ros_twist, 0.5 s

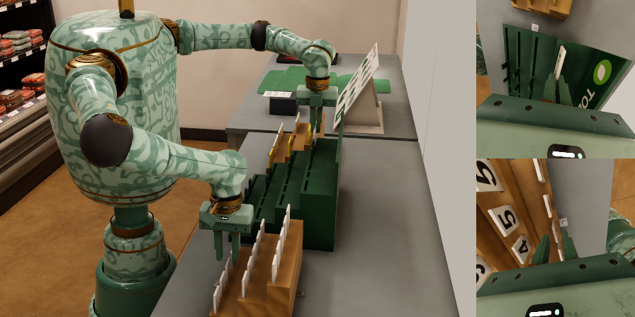R 358 -312 83, 0 0 -100, -100 0 0, 24. L 508 188 212, 0 1 -100, 100 0 0, 4. Base. Camera 610 -1361 778, -19 90 -39, 98 20 -1

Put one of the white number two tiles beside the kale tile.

right_twist: {linear: {x: 0.001, y: 0.001, z: -0.041}, angular: {x: 0.00, y: -0.01, z: -0.01}}
right_gripper: {position: 0.024}
left_twist: {linear: {x: -0.001, y: 0.001, z: -0.028}, angular: {x: 0.00, y: 0.00, z: 0.00}}
left_gripper: {position: 0.000}
cmd_vel: {linear: {x: 0.000, y: 0.000}, angular: {z: 0.000}}
